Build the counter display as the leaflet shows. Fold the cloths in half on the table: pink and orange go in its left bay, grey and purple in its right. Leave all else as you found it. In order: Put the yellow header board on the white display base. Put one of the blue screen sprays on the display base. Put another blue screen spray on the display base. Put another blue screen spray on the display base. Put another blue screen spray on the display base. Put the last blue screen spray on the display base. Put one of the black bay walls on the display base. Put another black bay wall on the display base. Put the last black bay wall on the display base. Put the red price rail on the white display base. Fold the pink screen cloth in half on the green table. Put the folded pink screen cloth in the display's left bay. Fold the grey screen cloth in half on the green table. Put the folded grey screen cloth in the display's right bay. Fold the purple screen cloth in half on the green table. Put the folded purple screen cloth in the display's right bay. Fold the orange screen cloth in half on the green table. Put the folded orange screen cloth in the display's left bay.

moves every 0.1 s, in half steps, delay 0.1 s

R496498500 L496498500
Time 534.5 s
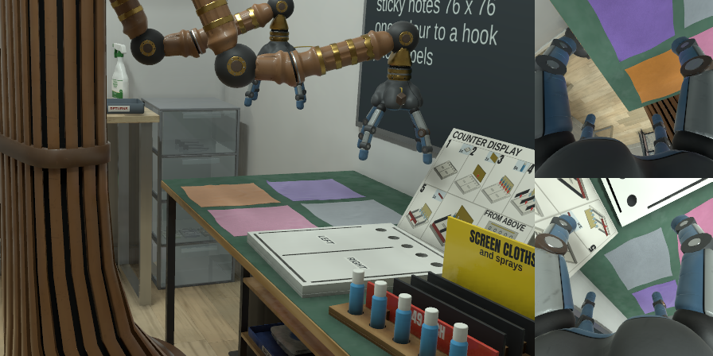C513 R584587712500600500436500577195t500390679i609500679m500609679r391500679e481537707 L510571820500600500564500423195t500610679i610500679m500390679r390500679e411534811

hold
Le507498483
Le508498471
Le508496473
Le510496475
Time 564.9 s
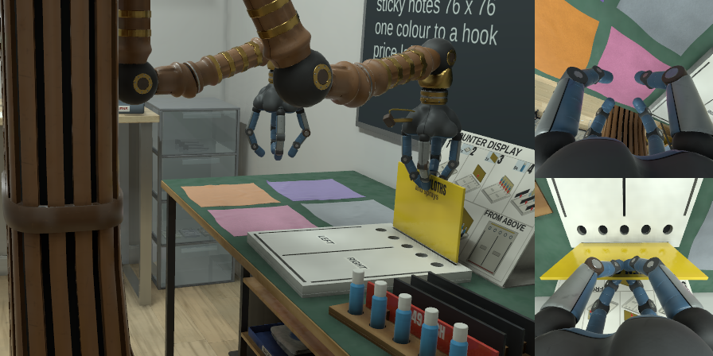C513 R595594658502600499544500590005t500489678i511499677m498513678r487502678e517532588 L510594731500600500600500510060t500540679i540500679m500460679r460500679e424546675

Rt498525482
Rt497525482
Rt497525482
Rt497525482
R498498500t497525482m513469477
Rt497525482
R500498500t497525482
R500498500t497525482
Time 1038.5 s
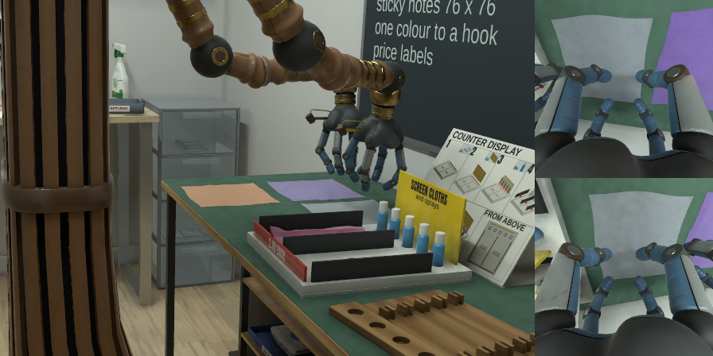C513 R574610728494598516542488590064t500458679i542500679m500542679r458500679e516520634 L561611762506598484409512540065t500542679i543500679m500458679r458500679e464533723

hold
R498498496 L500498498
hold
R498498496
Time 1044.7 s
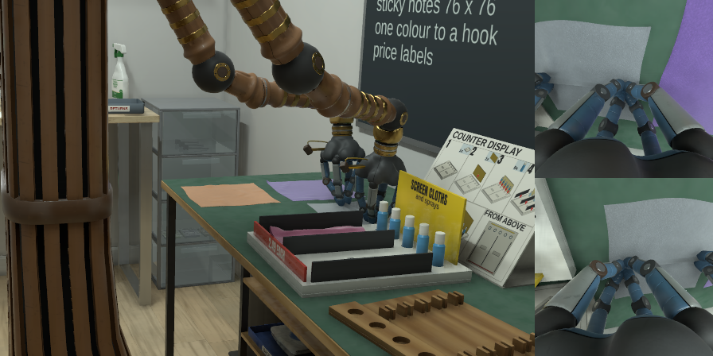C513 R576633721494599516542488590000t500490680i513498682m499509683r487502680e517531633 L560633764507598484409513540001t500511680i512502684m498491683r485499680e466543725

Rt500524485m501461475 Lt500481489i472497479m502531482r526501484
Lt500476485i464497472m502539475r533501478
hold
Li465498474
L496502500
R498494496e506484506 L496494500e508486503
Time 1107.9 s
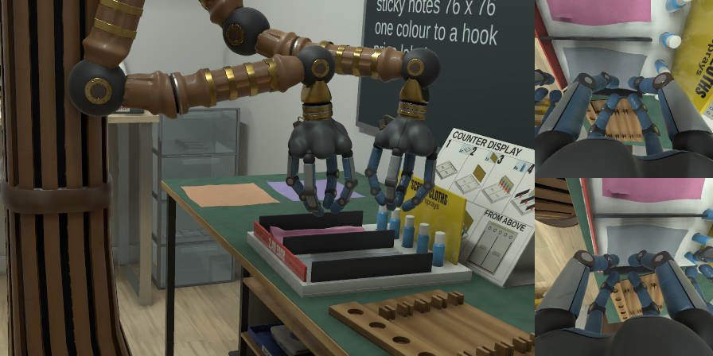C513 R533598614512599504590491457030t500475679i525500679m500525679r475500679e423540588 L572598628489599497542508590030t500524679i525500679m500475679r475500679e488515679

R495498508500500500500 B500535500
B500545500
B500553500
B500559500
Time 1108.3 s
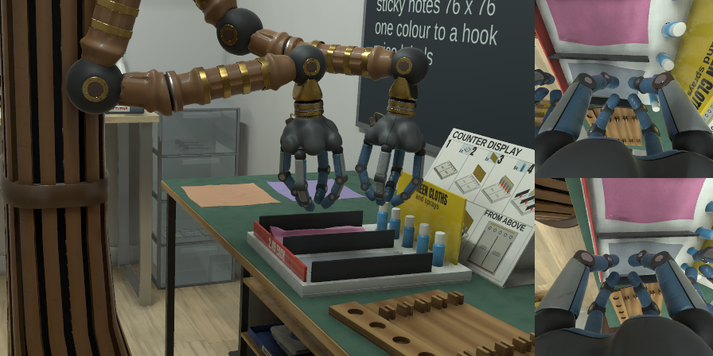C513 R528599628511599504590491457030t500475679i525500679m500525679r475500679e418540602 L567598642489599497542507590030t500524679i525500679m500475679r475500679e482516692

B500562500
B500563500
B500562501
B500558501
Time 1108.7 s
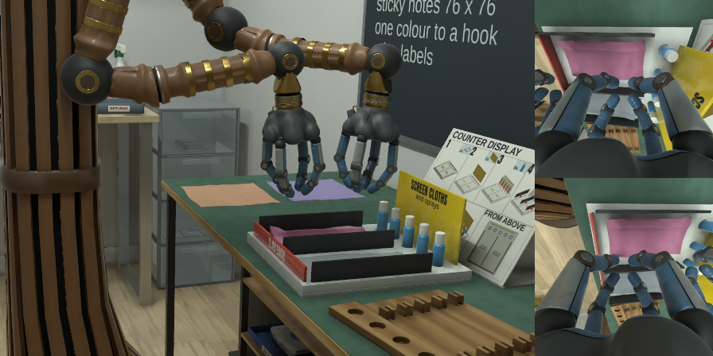C513 R517598657512599504590491457030t500475679i525500679m500525679r475500679e407540634 L556598671489599497542508590030t500524679i525500679m500475679r475500679e471515724

B500551500
B500543500
B500533500
R498500496 B500522500
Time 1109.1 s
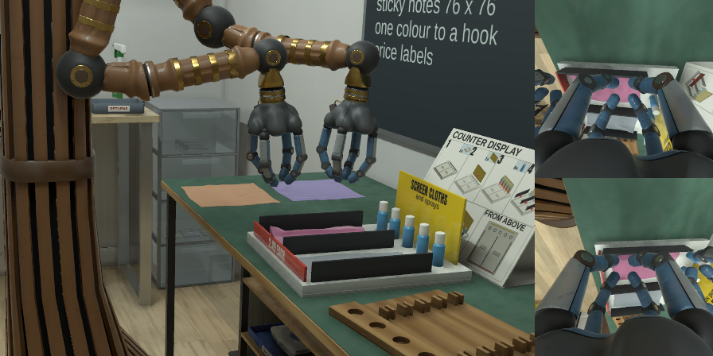C513 R510598676512599504590491457030t500475679i525500679m500525679r475500679e401540649 L549598690489599496542508590030t500524679i525500679m500475679r475500679e465515739

B500510500
hold
hold
R495500508t500496500i504500500m500504500r496500500 L495500508t500505500i504500500m500496500r496500500 B500500500
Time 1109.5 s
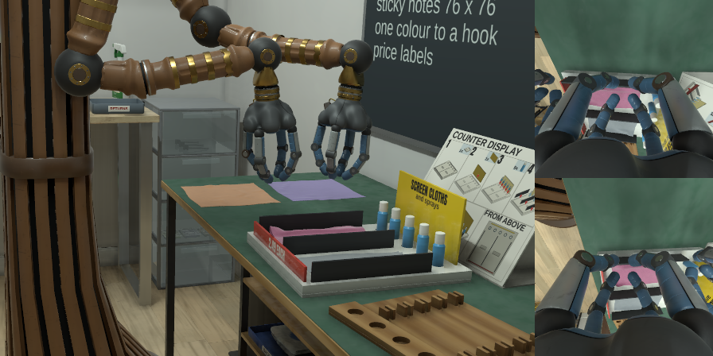C513 R508598681512599504590491457030t500475679i525500679m500525679r475500679e399540655 L547598695489599496542508590030t500524679i525500679m500475679r475500679e463515745

R488498523t500491500i510500500m500510500r490500500 L488500523t500510500i510500500m500490500r490500500
R483498537500498500500t500486500i515500500m500515500r485500500 L483498539498498502500t500515500i515500500m500485500r485500500
R481498543t500487500i514500500m500514500r486500500 L480496549t500513500i514500500m500486500r486500500
R480498549500496500500r491500500 L476500556500496500500
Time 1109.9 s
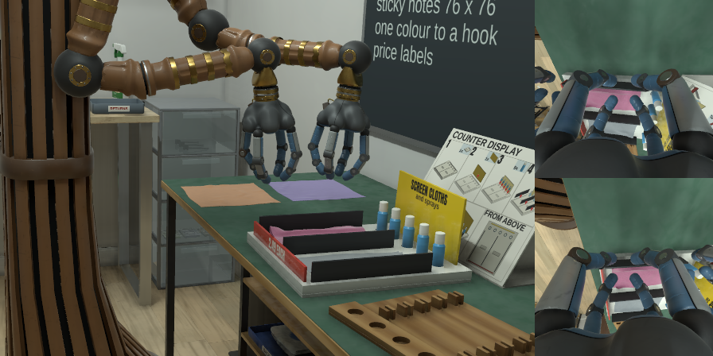C513 R507599685511599504590491458047t500466679i533500679m500533679r467500679e398540654 L546598699489599496542508591048t500534679i533500679m500467679r467500679e460518748

R478500554500494500500 L475500564500494500500
R475500564500490500500 L470500576500490500500
R475500570500488500500 L465500586500488500500
R474500574502486500500 L463502591500486500500
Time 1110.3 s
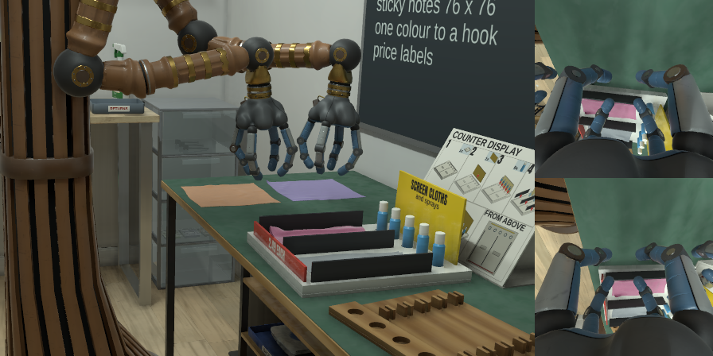C513 R502599697511599504592491462064t500458679i542500679m500542679r458500679e399540654 L541598714489599495537509592065t500542679i542500679m500458679r458500679e452526756

R478498575502484500500 L465502594502486502500
R483500571500482500500 L465502592502482502500
R485502567500480500500 L465502592500480502500
R491502566502476500500 L467504592500476502500
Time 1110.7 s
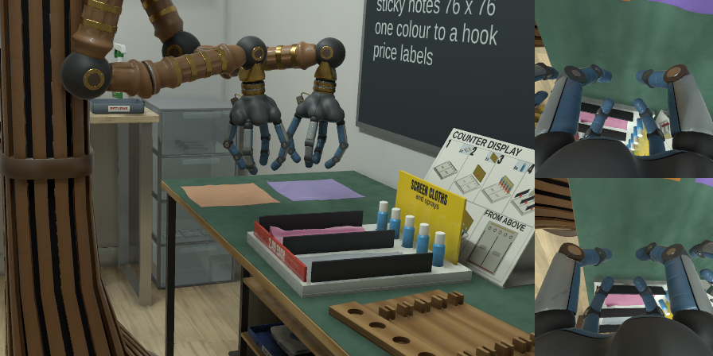C513 R498599715510599506596491475064t500458679i542500679m500542679r458500679e405542654 L533599736490599493524509597065t500542679i542500679m500457679r458500679e437535767

R495502564502472500500 L467502592502474502500
R501500562502470498500 L467502590502472502500
R503502560502468498500 L469504590500468502500
R508504559502468500500 L471504586500466502500
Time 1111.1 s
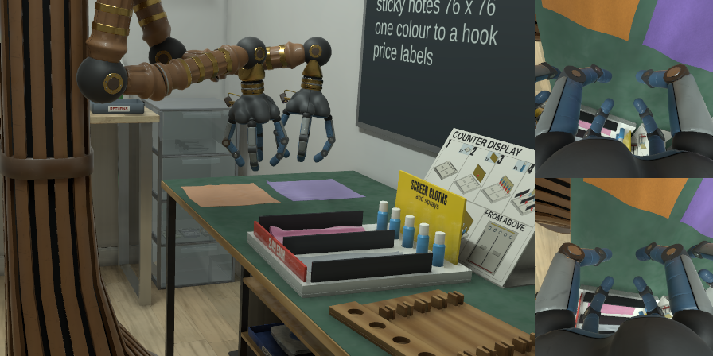C513 R498600728510599508599491494064t500458679i542500679m500542679r458500679e412543656 L527599754491599491506509599065t500542679i542500679m500457679r458500679e430538771

R512502559502468500500 L472504584500466502500
R516502557504466500500 L474504580500468502500
R516504555504466500500 L476506576500468502500
R520504554502468498500 L480504573500468500500
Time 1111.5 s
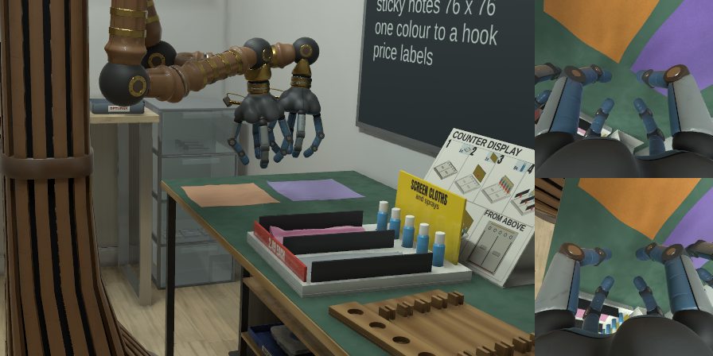C513 R500601741507599511598491519064t500458679i542500679m500542679r458500679e423545659 L522601773492599488480510597065t500542679i542500679m500457679r458500679e423541774

R526504552502468498500 L483504567500468500500
R530504550504466500500 L485504563500466502500
R532502553504466500500 L489504563500466502500
R536502553504468500500 L493504560500468500500
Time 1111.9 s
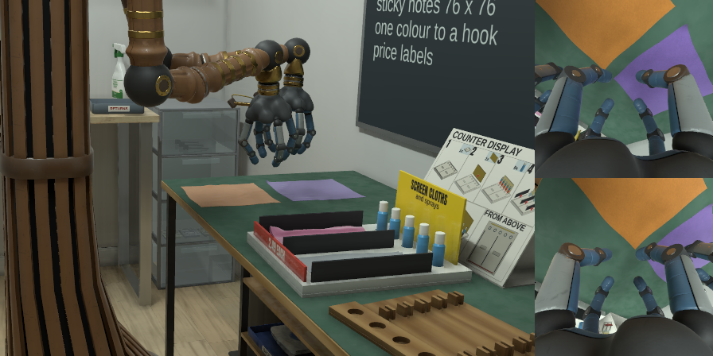C513 R506602754504599514590490543064t500458679i542500679m500542679r458500679e436545665 L518602789495599485456511589065t500542679i542500679m500457679r458500679e420541777

R540504551504468500500 L496504558500468500500
R544506551504466498500 L500506554498468500500
R548506554504466498500 L504506554498466500500
R554506554502468500500 L508508553500466500500
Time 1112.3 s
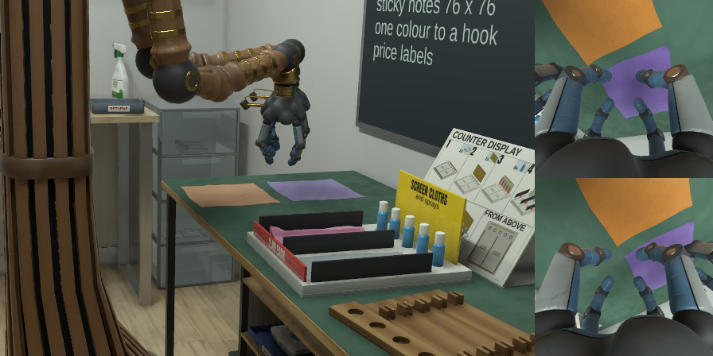C513 R517604767500599516573489567064t500458679i542500679m500542679r458500679e456542674 L519604804499598483432512572065t500542679i542500679m500457679r458500679e421541780

R560508555502468500500 L516510551500468500500
R568510553502470500500 L528512548500470500500
R572512550502474500500 L537512545502472500500
R569512543502478500500 L539512537502478500500e547482512
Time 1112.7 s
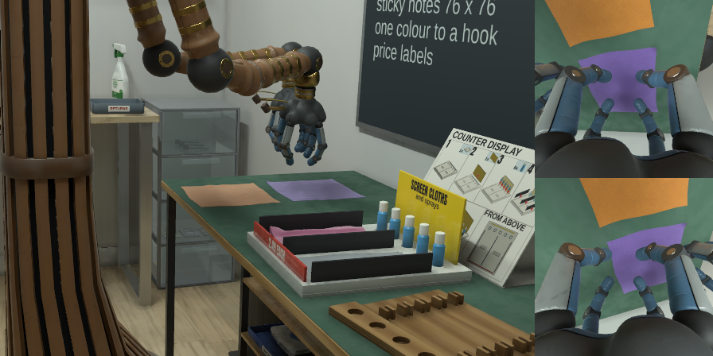C513 R529606778496599516557489581064t500458679i542500679m500542679r458500679e470536682 L523606814503598482418512556065t500542679i542500679m500457679r458500679e426539783

R562512535502484498500 L538512529502484498500
R550508528502488498500 L535510521502488498500
R541506519502490498500 L529506518502490498500
R531504512502494498500 L523504512502494498500
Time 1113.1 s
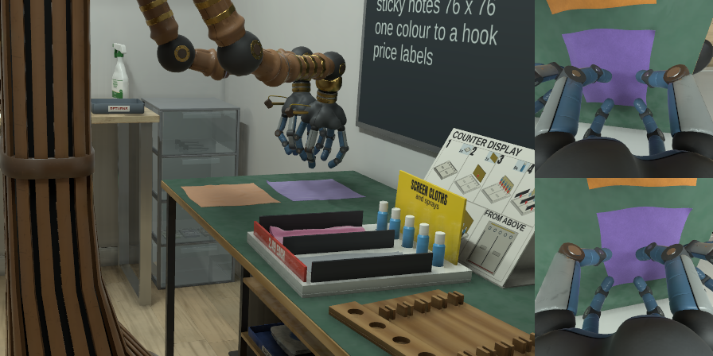C513 R543609787494599515545489589064t500458679i542500679m500542679r458500679e485527693 L532610821505598483411512544065t500542679i542500679m500457679r458500679e435535786

R521502508 L514502505502496500500
R510500503502498500500 L508498501
hold
L498498498
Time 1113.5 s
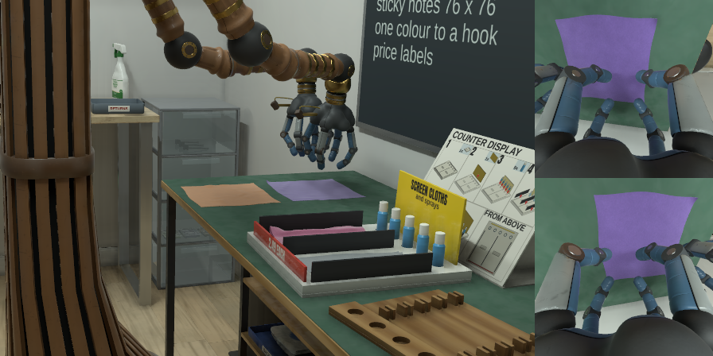C513 R549611789493598516542488590064t500458679i542500679m500542679r458500679e490522697 L536611824505599484409512541065t500542679i542500679m500457679r458500679e439533787

hold
hold
hold
R500504498 L498504498
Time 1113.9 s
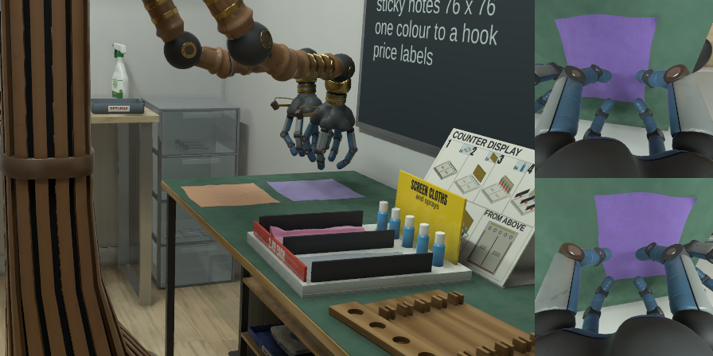C513 R549611789493598516542488590064t500458679i542500679m500542679r458500679e489523697 L536611824506599484409512541065t500542679i542500679m500457679r458500679e439533787

R500516498e508510505 L498516498e508512503
R498530498e508530503 L498530498e508532503
R498540498e506540502 L498540498e508540503
R498540498e506538504 L500540498e508538503
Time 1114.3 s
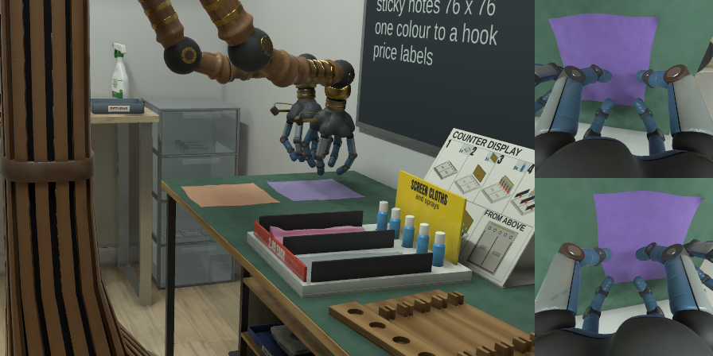C513 R549617789493598516542488590064t500458679i542500679m500542679r458500679e490529697 L536617824505599484409512541065t500542679i542500679m500457679r458500679e439540787

R498532498e504530504 L498530498e506532502
R498514498e504514504 L498514498e506516502
R498500498 L498502498
hold
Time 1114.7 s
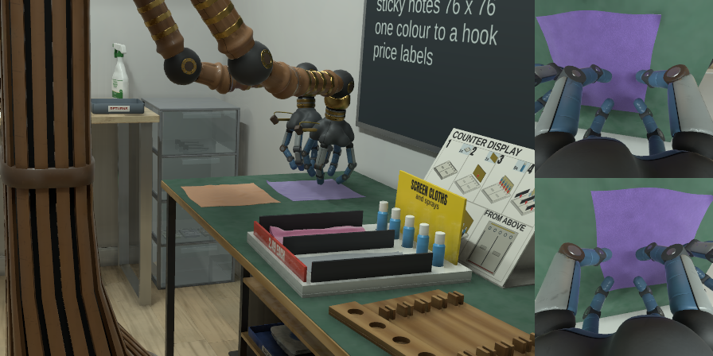C513 R549622790493598516542488590064t500458679i542500679m500542679r458500679e490534696 L536622824506599484409512541065t500542679i542500679m500457679r458500679e439545787

hold
hold
R498508498500500498500 L498508498
R498518498 L498518498498498498500
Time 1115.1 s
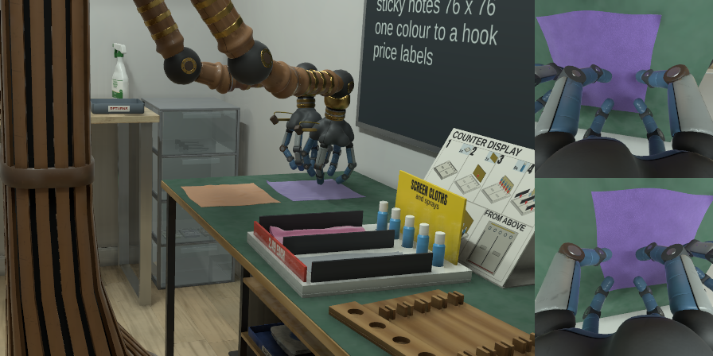C513 R549622789493598516542488590064t500458679i542500679m500542679r458500679e490534697 L536622824506599484409512541065t500542679i542500679m500457679r458500679e439545787

R498526496 L498524496
R498526494 L498526494
R498524494 L498524494
R498522496 L498522496
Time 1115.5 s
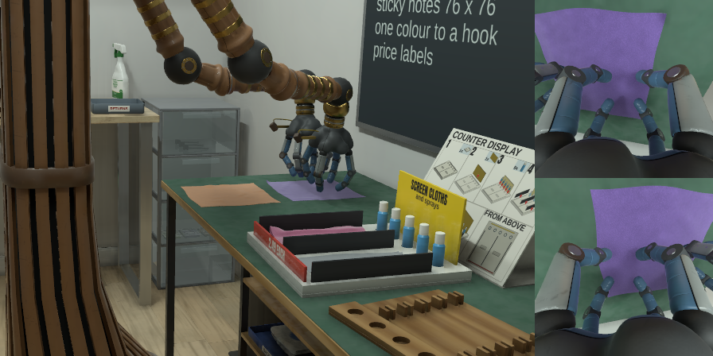C513 R549628789494599516542488590064t500458679i542500679m500542679r458500679e490533698 L536628823506598483409513540065t500542679i542500679m500457679r458500679e439545787

R498518496 L498518498
R498512498 L498514498
R498510498 L498508498
R498506498 L498506498
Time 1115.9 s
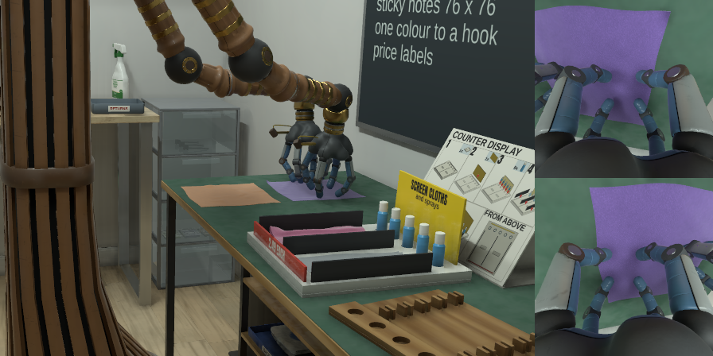C513 R549632789494599516542488590064t500458679i542500679m500542679r458500679e490532699 L536632823506598483409513540065t500542679i542500679m500457679r458500679e439544787

hold
hold
R498502496t500505500i495500500m500495500r505500500 Lt500496501i496500500m500506500r505500500
R500502494 L498502502
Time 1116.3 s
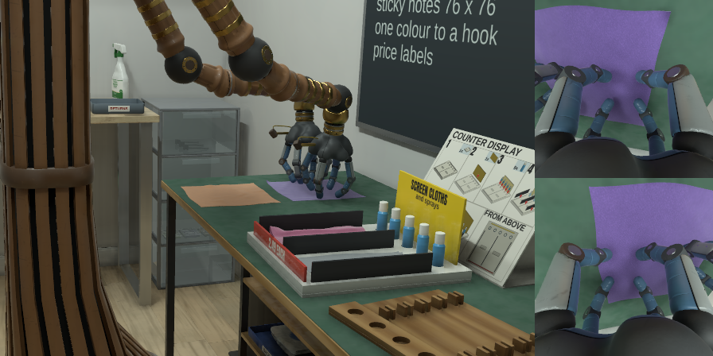C513 R549632789494599516542488590064t500459679i542500679m500542679r458500679e490532700 L536632823506598483409513540064t500542678i542500679m500458679r458500679e440544788

R500502494i495500500m500495500r505500500 Lt500496500i496500500
R498502494t500504500i495500500m500494500r505500500 L498504502t500495500i495500500m500506500r505500500
R499502492t500504500i495500500m500494500r505500500 L498504504t500495500m500506500r505500500
Rt500504500i495500500m500494500r505500500 Li495500500
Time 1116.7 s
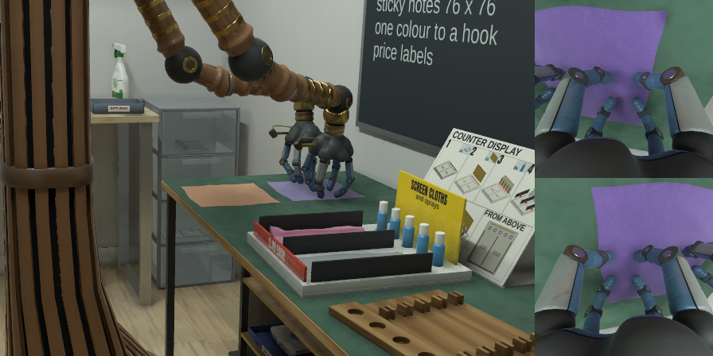C513 R549633788494599516542488590050t500465678i536500679m500535679r464500679e490532699 L536633824506598483409512540050t500535678i537500679m500465679r464499679e440544788

R500502494t500504501i495500500m500494500r505499500 L498502502t500496500i495500500m500506499r505501500
R501502492t500504501i495500500m500494500r505499500 L498502502t500496500i495500500m500506499r505501500
Rt500504501i495500500m500494500r505499500 L498502504t500496500i495500500m500505500
R499502492t500505500i495500500m500494500r505500500 L496502504t500496500i495500500m500504500r504501500
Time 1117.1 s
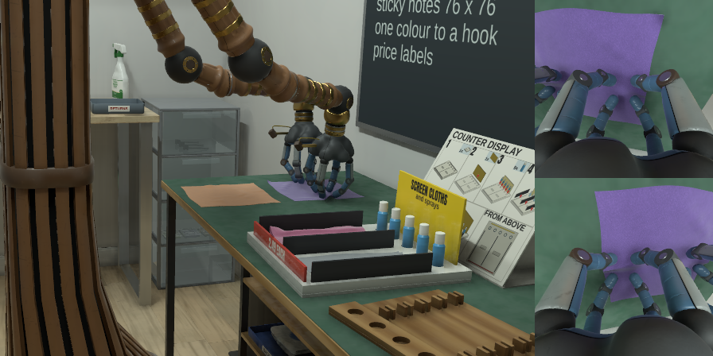C513 R550633787494599516542488590037t500471679i530500679m500528679r470500679e490533698 L535633825506598483409512540038t500529678i531500679m500472678r470499679e440544788

R501502492t500505500i495500500m500494500r505500500 L496502504t500497501i495500500m500504500r504501500
R500502494t500505500i495500500m500494499r505500500 Lt500497501i495500500m500505500r504501501
R500502494t500504500i494500500m500494499r505500500 L498502504t500497501i495500500m500505500r504501501
R501502492t500504500i494500500m500494500r505500500 L498502504t500496500i495500500m500505500r505501500
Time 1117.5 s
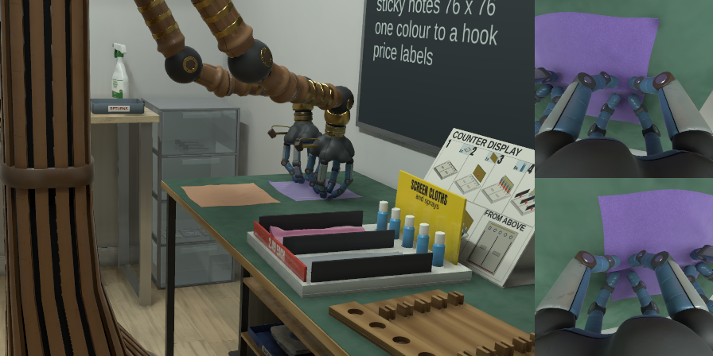C513 R550633786494599516542488590024t500478679i524500679m500521679r476500679e490533698 L535633826506598483409513540028t500524678i526500679m500477679r475499679e440544788

R501502492t500504500i494500499m500495500r505500500 L496502504t500496500i495500500m500505500r505501500
Rt500504501i494500500m500495500r505499500 L496502502t500496501i495500500m500505500r505501500
R500500494t500504501i494500500m500494500r505499501 L498502502t500497501i494500500m500505500r504501500
R501502492t500504500i495500500m500494500r505499500 L498502502t500496501i494500500m500505500r505501501
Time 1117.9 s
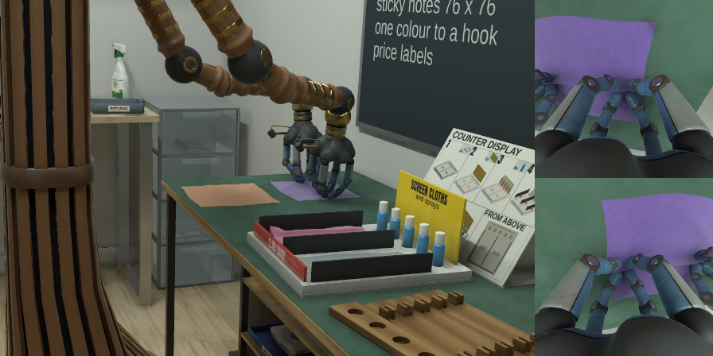C513 R550633785494599516542488590012t500483679i517500679m500515679r482501679e490533697 L535633827506598483409513540016t500518678i520500679m500482679r481499679e440544789

Rt500505500i494500500m500494500r505499500 L498502502t500496500i494500499m500506499r505501500
R498502494t500505500i494500499m500493499r506499500 L498502502t500496500i494500499m500506499r505501500
Rt500505500i493501499m500491501 Lt500495500i494500500m500505500r506501500
Rt500506499i491501499m500490499r507499499 Lt500496500i494500500m500505500
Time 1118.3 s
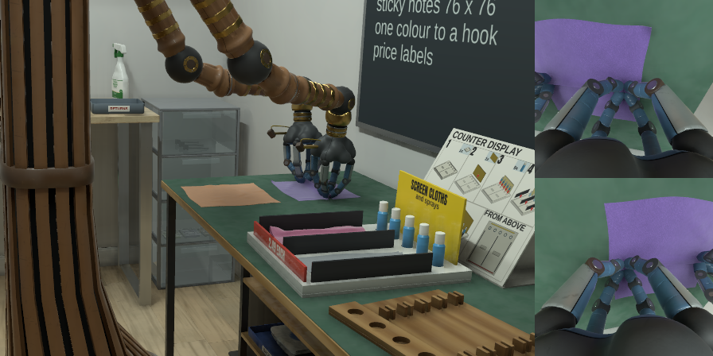C513 R551633785494599516542488590004t500488680i514499681m499512681r487501680e490534696 L535633827507598483409513540006t500513679i514500680m500487679r486499679e440544789

Rt500501499i489501500r502499499 Lt500495500i493500499m501507499r501501499
Ri488501498 Lt500495499i490500500m501510500
Rt500511494i482502488m502481491r515498492 Lt500498499m501510499
Rt500520489i472502479m502470483r527499484 Lt500494497i488499493m501513494r509502496
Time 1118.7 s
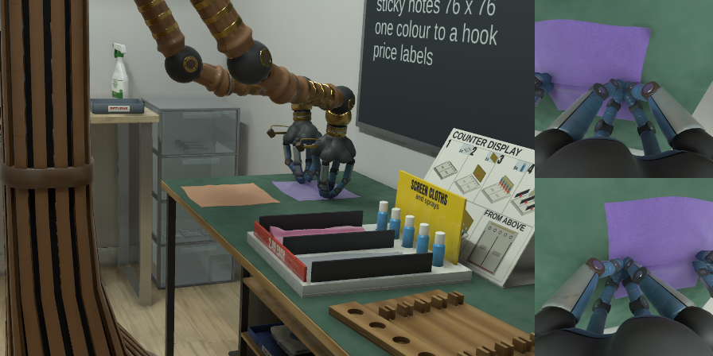C513 R551633785494598516542487590002t500487680i511497684m498509683r486501681e490534696 L534633827507598483409513540002t500511680i513501684m499489684r485498680e440544789

Rt500525485i464503471m502461475r535500477 Lt500486492i477499484m502523484r521501489
Lt500479487i468498475m502532475r531501481
Ri465503474 Lt500478485i465498473m502534473r533502478
Li465499474
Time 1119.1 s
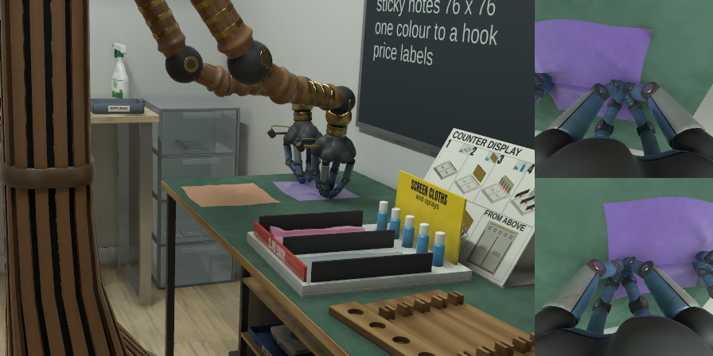C513 R551633785494598517542487590000t500489680i511497682m499507682r487500680e490534696 L535633827507598483409513540000t500509679i511501682m498490682r487497679e440544789

Li466499475
R496504494 L496500500t500479487m501535475
R496494494e504484504 L496490500e508484503
R496478494e506466504 L496474500e510468503
R498462496e506454506 L498458500e510456505
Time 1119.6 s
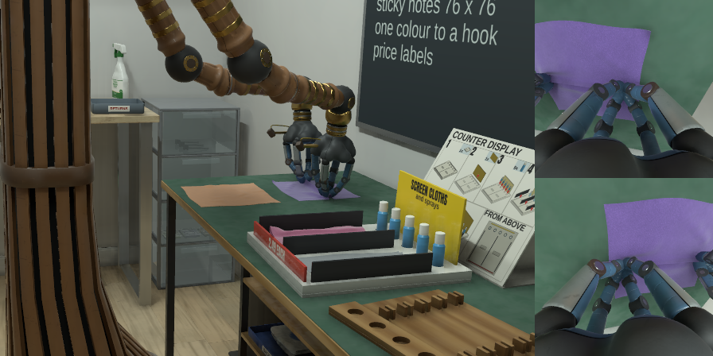C513 R550632785494598516542488590000t500489680i511497682m499507682r488500680e490533696 L534632827506598483409513540000t500508679i511500681m499489682r488497679e440543789

R498454494e504454506 L498454500e508454505
R498458494e506454506 L498458500r531503479e510454505
R498472496e507460509 L498470500e510462505
Re507476509
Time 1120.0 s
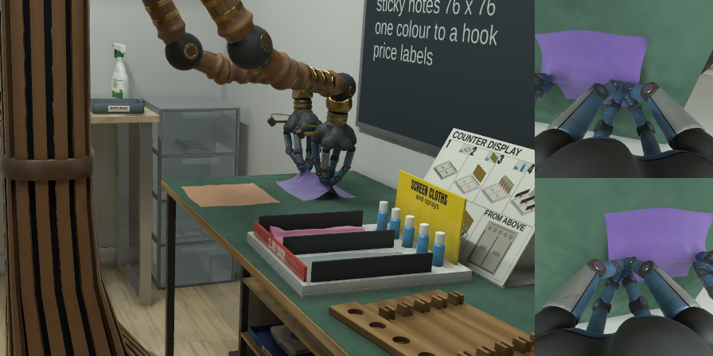C513 R550623785494598517542487590000t500489680i511497682m499507682r488500680e490525696 L534623827507598483409513540000t500508679i511500681m499489682r488497679e440535789

hold
hold
hold
hold
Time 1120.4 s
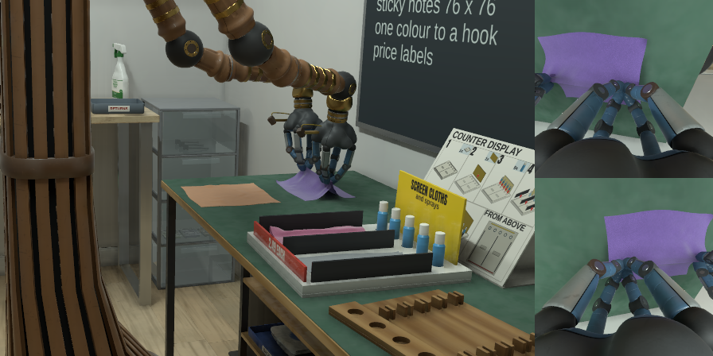C513 R551623785494598516542488590000t500489680i511497682m499507682r488500680e490522696 L534623827507598483409513540000t500508679i511500681m499489682r488497679e440533789

hold
hold
hold
hold
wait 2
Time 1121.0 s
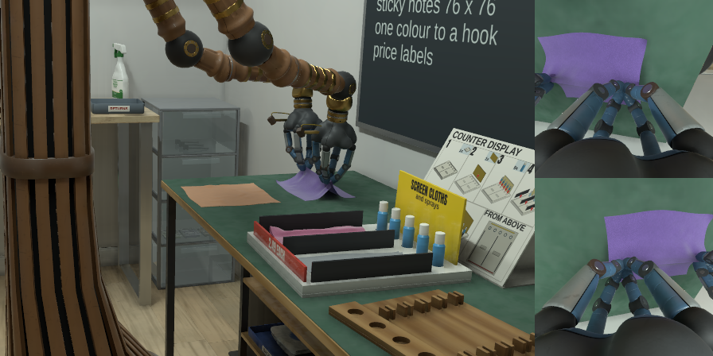C513 R550623785494598516542488590000t500489680i511497682m499507682r488500680e490523696 L534623827507598483409513540000t500508679i511500681m499489682r488497679e440533789

hold
R498492494 L498488502502500500500
R499484492 L498482502
R499478492 L498474502502502500500
R498470494 L498468502
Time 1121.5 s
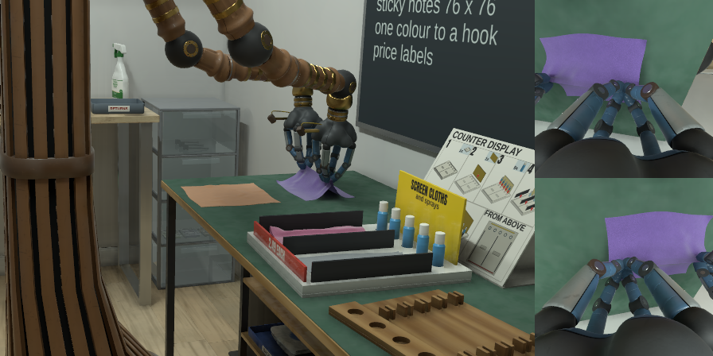C513 R550621785494598516542487590000t500489680i511497682m499507682r488500680e490523695 L534621827507598483409513540000t500508679i511500681m499489682r488497679e439533789

R498460494 L498460502
R498454496 L496454502
R498454498 L494450504
R496454496 L494452504
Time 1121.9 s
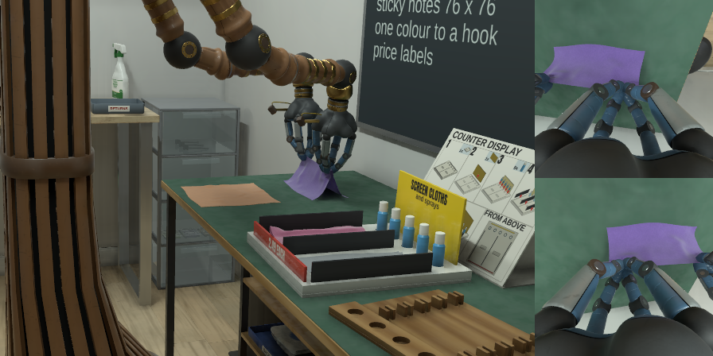C513 R550613785494598517542487590000t500489680i511497682m499507682r488500680e489525693 L534613828507598484410513541000t500508679i511500681m499489682r488497679e438534788

R494458496 L494458504
R494466496 L494464504
R496476496498502500500 L494472502
R498482496 L494480502
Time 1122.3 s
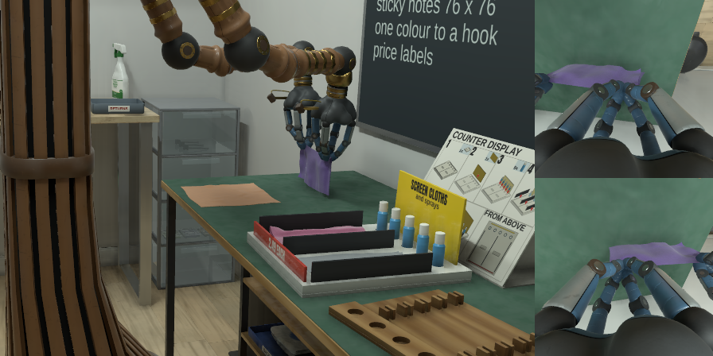C513 R549604785494598517542487590000t500489680i511497682m499507682r488500680e488526692 L533604828507598484410513541000t500508679i511500681m499489682r488497679e437534788

L496488502
R500494494
hold
hold
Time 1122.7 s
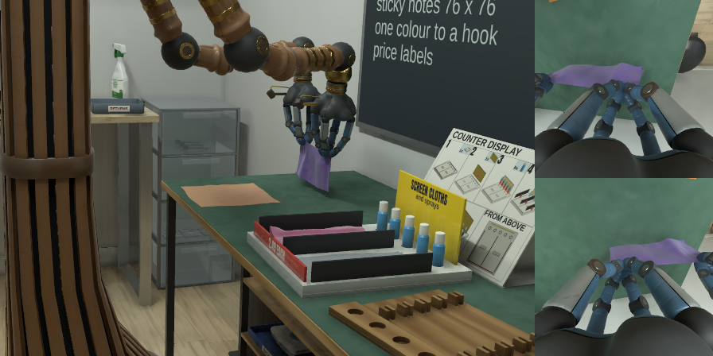C513 R549602785494599516542488590000t500489680i511497681m499507682r488500680e488526692 L533602828506598484410513541000t500508679i511500681m499489682r488497679e437534788

L498496502
hold
hold
hold
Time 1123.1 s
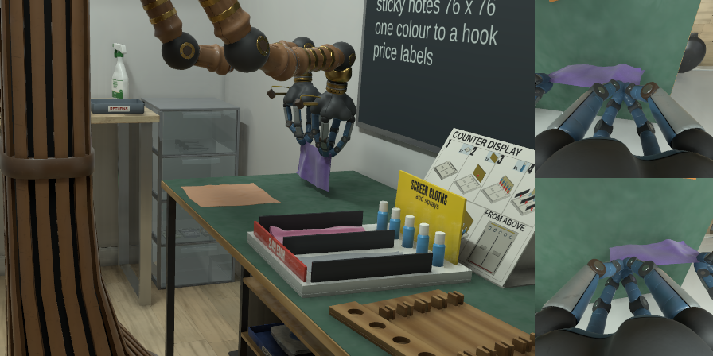C513 R549602785494599516542488590000t500489680i511497681m499507682r488500680e488526692 L533602828506598484410512541000t500508679i511500681m499489682r488497679e437534788

B500493500
B500482500
B500470500
B500459500
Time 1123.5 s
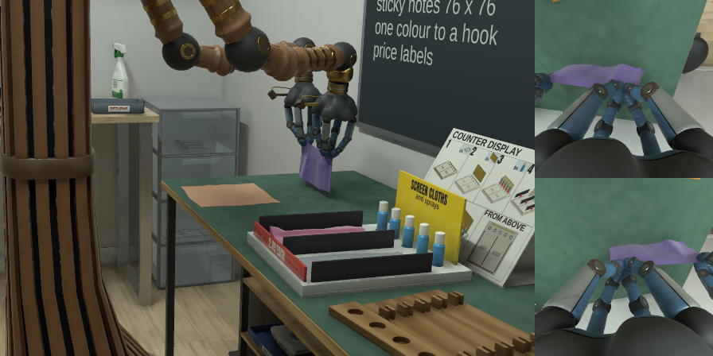C513 R550602781494599516542488590000t500489680i511497681m499507682r488500680e489526688 L534602824506598483410513541000t500508679i511500681m499489682r488497679e438534784

B500450500
B500444499
B500440499
B500439500
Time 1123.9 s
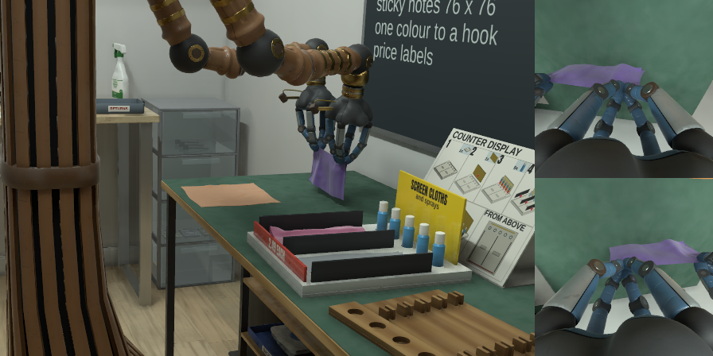C513 R559602758494598516543488590000t500489680i511497681m499507682r488500680e496526668 L543602801506598484410512541000t500508679i511500681m499489682r488497679e446534764

B500440500
B500443500
B500448500
B500456500
